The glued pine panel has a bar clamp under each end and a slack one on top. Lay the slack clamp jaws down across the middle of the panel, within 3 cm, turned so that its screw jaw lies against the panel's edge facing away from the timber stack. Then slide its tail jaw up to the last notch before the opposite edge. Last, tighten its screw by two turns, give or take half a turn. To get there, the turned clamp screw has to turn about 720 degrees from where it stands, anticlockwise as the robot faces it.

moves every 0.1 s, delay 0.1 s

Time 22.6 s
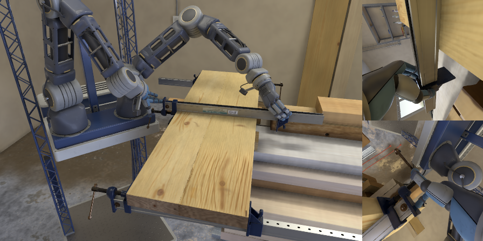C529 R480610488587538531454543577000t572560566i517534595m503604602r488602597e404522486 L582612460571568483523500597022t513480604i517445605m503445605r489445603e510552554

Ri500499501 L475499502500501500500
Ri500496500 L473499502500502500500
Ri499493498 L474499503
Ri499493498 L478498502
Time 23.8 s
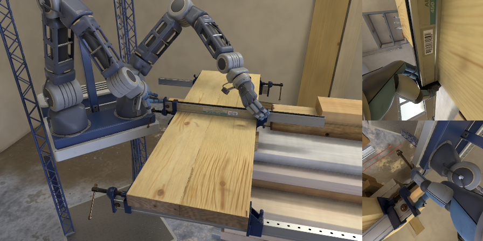C529 R480610488587538531454543577000t572560567i517534596m503604602r488602597e404522486 L565612462571568481527499596022t512480604i517445605m503445605r489445603e500542556

Ri500501500 L497497501t501495499i500503500m500501500r500501500
Ri500497500 L497496501t500501500i500499500m500499500r500499500
L497495501t500503500i500497500m500497500r500497500
Ri500497500 L498494501t500504500i500495500m500495500r500495500
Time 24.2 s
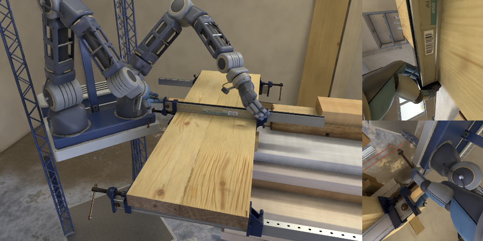C529 R481610488587538531454543577000t572560567i517537596m503604602r488602597e404522486 L565611462570568481527499596024t512481605i517445606m503444605r489444603e500542556

Ri500497499 L499493501t500515499i500483500m500484500r500484500
Ri500496498 L498492501t500525499i500473500m500475500r500476500
Ri499495497 L495488502500498502500i500476500m500476500r500479500
Ri499494497 L492484502500495504500r500484499
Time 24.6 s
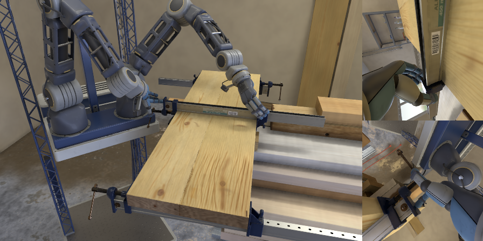C529 R480610488587538532453543577000t572560567i517534596m503604602r488602597e404522486 L564609462570568481527500596053t512495605i517428606m503429606r489430603e499541557

Ri499495497 L488477502499488509500i500496499
L484473503499480515500
Ri500497497 L479475505497472519500
Ri500499498 L474482507495467521500
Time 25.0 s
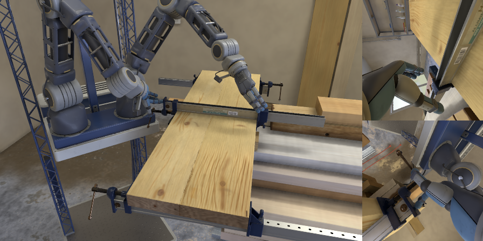C529 R480610488587538532453543577000t572560567i517532595m503604602r488602597e404522486 L559600463563578492509503600080t512508604i517416606m503414606r489414602e488532551

Ri500500499 L468489510492464521500
Ri500503500 L463495512490463520500
Ri500504502 L461500513489462519500e450486479
Ri500505503 L461501514487462518500e455491486
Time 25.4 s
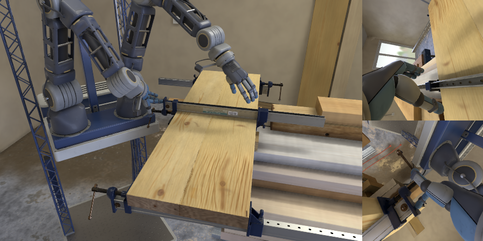C529 R480610488587538531454543577000t572560567i517532594m503604602r488602597e404522486 L545596467534593509456508590080t512508604i517417606m503414606r489414602e464520537

Ri500501502 L460502515487461516500
Ri500499500 L459503515488462513500e446497480
Ri500497499 L460503514491467509500e443502475
Ri500496498 L463503513495473506500e446506475
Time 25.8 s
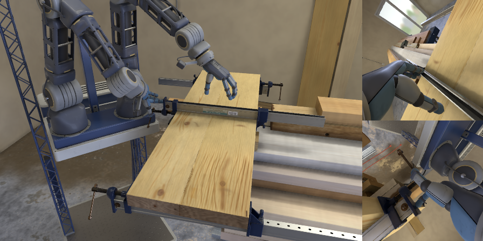C529 R480610488587538531454543577000t572560567i517535597m503604602r488602597e404522486 L527598473507600503413505550080t512508604i517417606m503414606r489414602e443517530

Ri500497499 L469501510498483503500e457507484
Ri500497499 L476500508500491501500e470506493
L485500505e483504498
Ri499497498 L493500503
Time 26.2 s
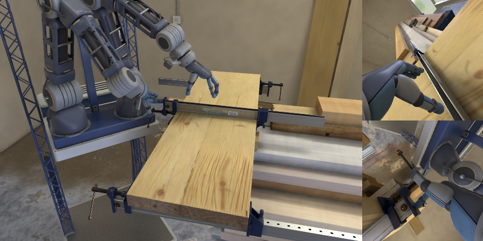C529 R480610488587538532453543577000t572560567i517533596m503604602r488602597e404522486 L514599477502600499403502523080t512508604i517416606m503414606r489414602e423520523

L498499502500500501500
Ri499498497
Ri500498498 L499499501500500500500
Ri500499498
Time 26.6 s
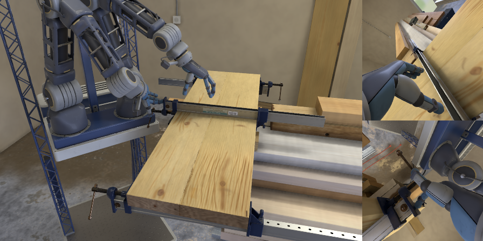C529 R480610488587538531454543577000t572560567i517532595m503604602r488602597e404522486 L512599478501600500402501522080t512508604i517416606m503414606r489414602e421520523

Ri500501500 L499500501
Ri500503502 L500502501
Ri500504504 L500506501
Ri501504504 L499514501500499499500
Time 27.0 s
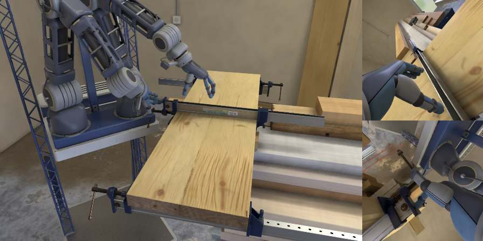C529 R480610488587537531454543577000t572560567i517533594m503604602r488602597e404522486 L512599478501600500402501522081t512508604i517416606m503414606r489414602e421520523

Ri499503504 L499520501
Ri500500502 L500520501
Ri500497499 L499518501
Ri500494496 L499512501
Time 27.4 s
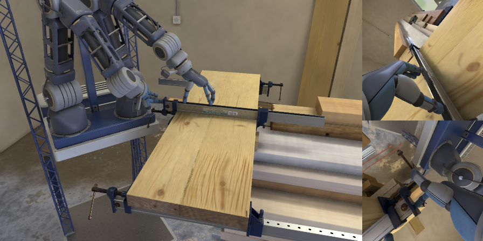C529 R480610488587538531454543577000t572560567i517536599m503604602r488602597e404522486 L512607478502600500402502521081t512508604i517416606m503414606r489414602e424521519

Ri500494495 L499506501i500498499
Ri499494495 L500502501t500499500
Ri500495495 Li500497499
Ri500497496
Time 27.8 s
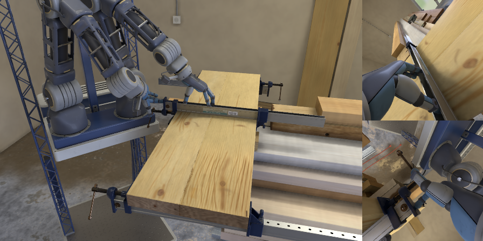C529 R480610488587538531454543577000t572560567i517533596m503604602r488602597e404522486 L512611478502600500402502521080t513508604i517416606m503414606r489414602e425521517

Ri500499497
Ri500501500 L499500502i501496498
Ri500504503 L499502502
Ri501506506 L499504501t499499500
L499506501i500496498
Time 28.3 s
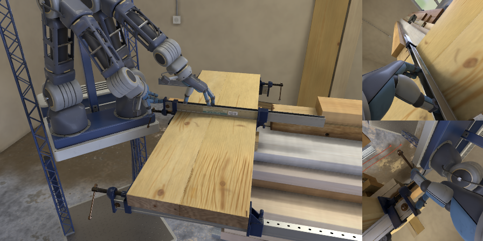C529 R480610488587537531454543577000t572560567i517532593m503604602r488602597e404522486 L512611478502600500402502521081t513507604i518415605m503414606r489414602e425521517

Ri501504504 L499506501t499497500i500496498
Ri501501502 L500505501t500496501i500496498
Ri499498500 L500504501i500496498
Ri499494496 L499505501i500496498
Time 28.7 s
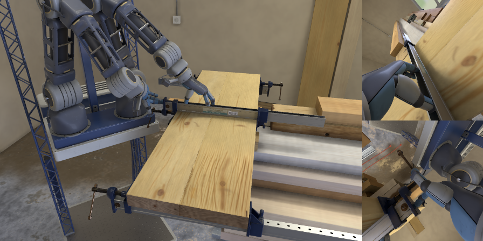C529 R480610488587537531454543577000t572560567i518537599m503604602r488602597e404522486 L512614478502600500402502521080t513507603i518415605m503414606r489414602e426521515

Ri499491493 L498506502i500495497
L498506502i500494497
Ri500494494 Li500493496
Ri500497496 L498506502i500493496m501499499
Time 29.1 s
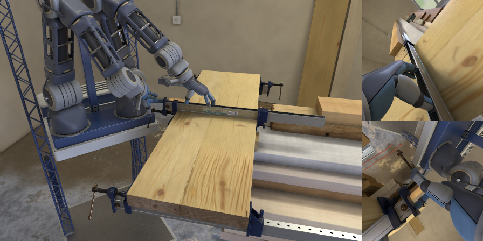C529 R480610488587538531454543577000t572560567i517531594m503604602r488602597e404522486 L513614478501600500402501521081t512507603i517414605m503414606r489414602e428521515

Ri500501499 Li501493496
R499499501i500506504 Li501493496
R491499503i501511508 L498507502i501494496
R482499505i501506506 L497508502i500495496
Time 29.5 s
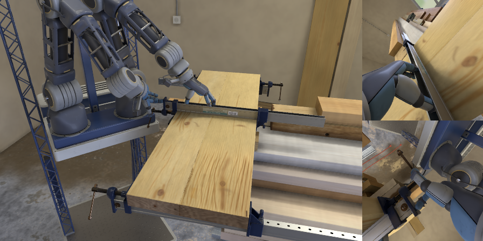C529 R480610488587537531454543577000t572560567i517530592m503604602r488602597e404522486 L513614478500600500402500521081t513508603i518410604m503414605r489414602e428521515

R480499499i500500501
R484500491 Lm500500501
R488505484i499497498 Li500499500
R491511480 Li500503502
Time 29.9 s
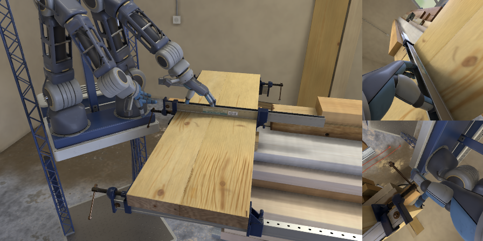C529 R473610487587537531454543577000t572560567i517535597m503604602r488602597e400520487 L513614477500600500402500521081t512508603i518407601m503413605r489414602e429521515

R494520482 Li500505503
R496528487
R498532497 Li500504502
R501532506 Li500504502
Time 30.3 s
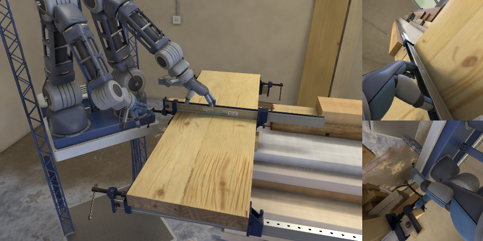C529 R470618479587537532454543577000t572560567i516534596m503604602r488602597e405524479 L513614477500600500402500521081t512508603i518410603m503413605r489414602e428521515

R504528516 Li500504502
R506523523 Li500504502
R508514530i500502501 Lt501495501i500505502
R508505533i500504502 Lm501501501
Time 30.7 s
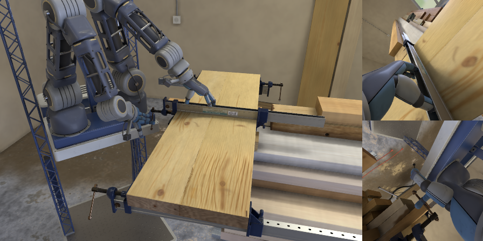C529 R472631484587537532454543577000t572560567i517532595m503604602r488602597e413528473 L513614477500600500402500521081t512508603i518411604m503413605r489414602e428521515

R508494533i500505503
R508484530i501506504 Li499505502
R506476524i501505504 Lm501501500
R504470517i501503502
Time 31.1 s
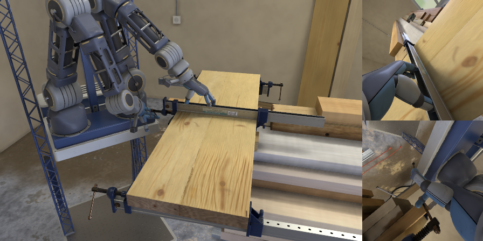C529 R475629498587538531454543577000t572560567i517535597m503604602r488602597e413526479 L513614477501600500402501521081t512509603i518413605m503413606r489414602e428521515

R501466506i500499500
R498466496i499495496 Lt502494501
R495470485i499491493 Li500505501
R494475478i499489491
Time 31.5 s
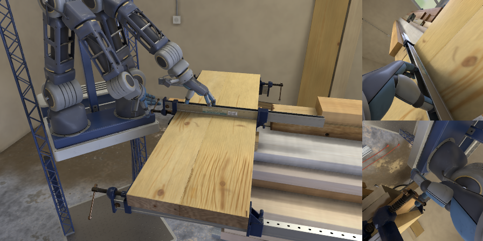C529 R476616501587538531454543577000t572560567i518537599m503604602r488602597e403521489 L513614477501600499402501521081t512509603i518413605m503413605r489414602e428521515

R492484472i500488490
R491494468i501491492 Lt501494501
R491506468i500495497
R492515471i500502503
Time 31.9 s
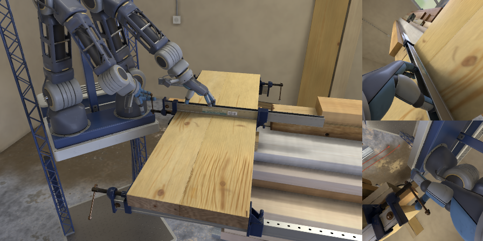C529 R473609489587537531454543577000t572560567i517527590m503604602r488602597e399520489 L513614477501600499402501521081t513509603i518413605m504413605r489414602e428521515

R493523477i500509508
R496529485i501514509 Li500506502
R499533496i502514508
R501533506i504513506 Lm500502500
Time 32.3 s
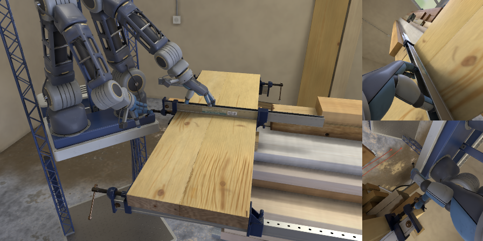C529 R470618479587537532454543577000t572560567i517533596m503604602r488602597e405524479 L512614477501600499402501521081t513509603i518413605m504413605r489414602e428521515

R504529516i502506502
R506523524i500498498
R508514530i498490493 Lt501494501
R509505533i498487491
